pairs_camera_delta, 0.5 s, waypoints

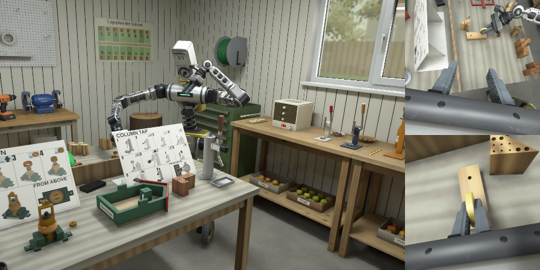R -476 87 1902, 42 87 -28, -74 15 -65, 9. L -103 -263 1887, -65 76 -6, -39 -26 88, 52. Base. Camera 672, 4 -96 -26

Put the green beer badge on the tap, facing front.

R: position x=+20 y=-167 z=-34 rotation rx=-0.2 ry=+1.0 rz=+0.4 grip=-9 | L: position x=+0 y=+0 z=+0 | base forward=+0 left=+0 turn_left=+0.0
